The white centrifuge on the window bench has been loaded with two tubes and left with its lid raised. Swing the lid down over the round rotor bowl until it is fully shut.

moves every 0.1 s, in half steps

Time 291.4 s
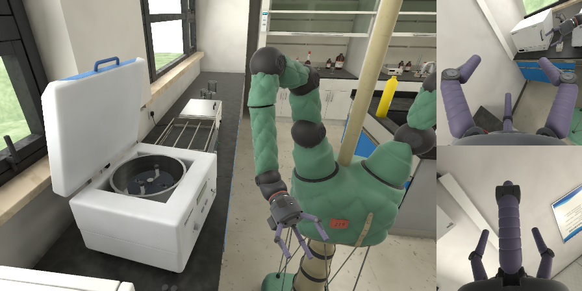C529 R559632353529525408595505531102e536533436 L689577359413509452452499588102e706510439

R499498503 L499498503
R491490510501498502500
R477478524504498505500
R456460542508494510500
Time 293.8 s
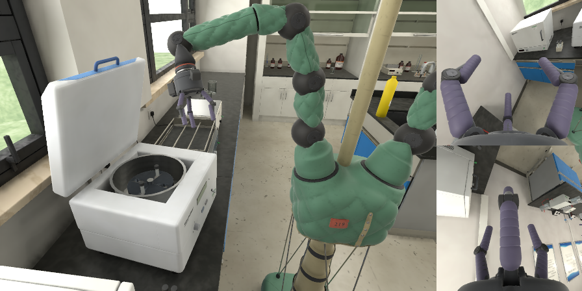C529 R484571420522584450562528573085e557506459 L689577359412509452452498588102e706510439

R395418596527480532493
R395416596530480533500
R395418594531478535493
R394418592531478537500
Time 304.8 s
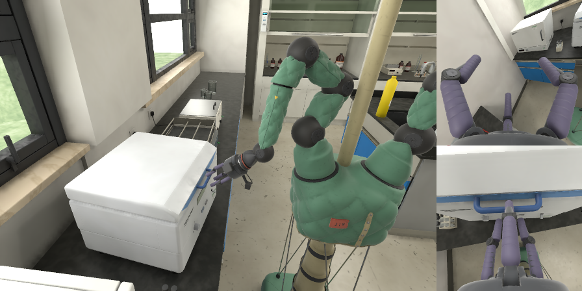C529 R498648452426564520492461592037e569529460 L689577359413509452452498588102e706510439

R596462476500500500540
R602464476500500500540
R595472479500500500540
R582478484500500500540
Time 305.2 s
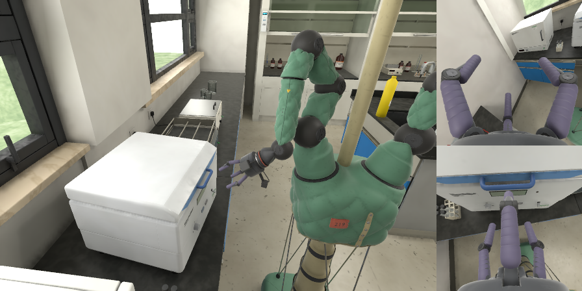C529 R513642447426564520492462592078e573524467 L689577359413509452452498588102e706510439

R556486489500500500532
hold
hold
hold
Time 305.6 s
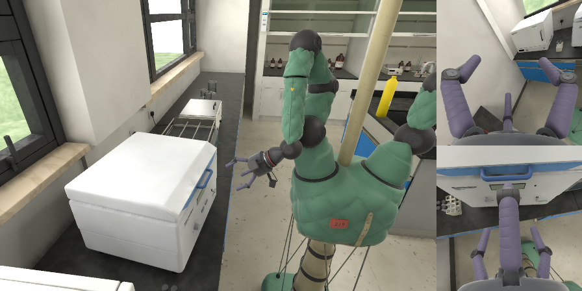C529 R518641446426564520492462592096e573524471 L689577359412509452452498588102e706510439

hold
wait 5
R496500501
hold
R496500501
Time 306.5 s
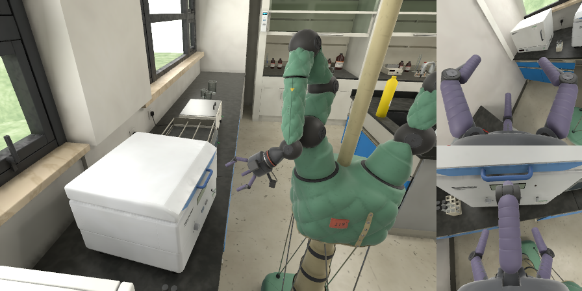C529 R518641446426564520492462592102e572524471 L689577359413509452452498588102e706510439

hold
hold
hold
hold
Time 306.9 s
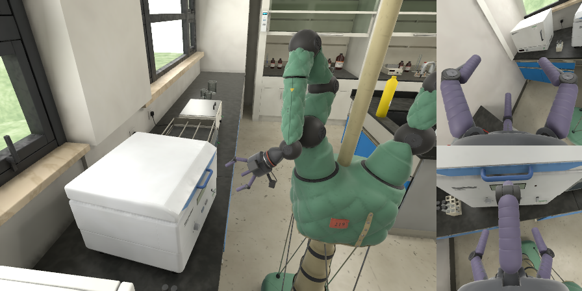C529 R518642446426564520492462592102e572524471 L689577359413509452452498588102e706510439

hold
hold
hold
hold
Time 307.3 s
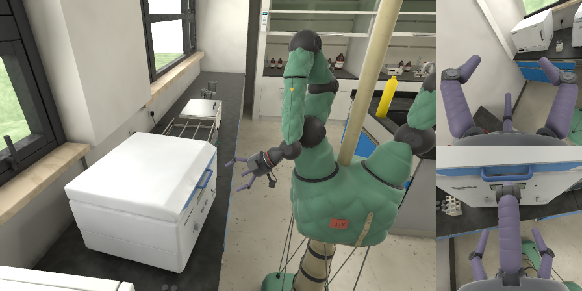C529 R518642446426564520492462592102e572524471 L689577359413509452452498588102e706510439

done
